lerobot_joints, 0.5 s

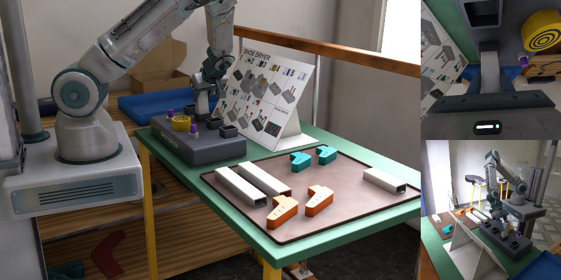R joints 16 48 53 116 14 19 -92, 455 336 148, -8 67 -74, -99 -16 -4, 39. Torso joints 549. Base. Camera 37 -1063 560, 28 89 -36, 95 -31 -2
{"j1.pos": 16.5, "j2.pos": 47.5, "j3.pos": 53.2, "j4.pos": 115.6, "j5.pos": 14.4, "j6.pos": 19.2, "j7.pos": -91.7, "grip.pos": 36, "t1.pos": 548.5, "forward.pos": 0.0, "left.pos": 0.0, "turn_left.pos": 0.0}

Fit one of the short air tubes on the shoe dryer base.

{"j1.pos": 18.3, "j2.pos": 51.3, "j3.pos": 54.2, "j4.pos": 114.7, "j5.pos": 14.3, "j6.pos": 20.0, "j7.pos": -93.3, "grip.pos": 25, "t1.pos": 548.5, "forward.pos": 0.0, "left.pos": 0.0, "turn_left.pos": 0.0}
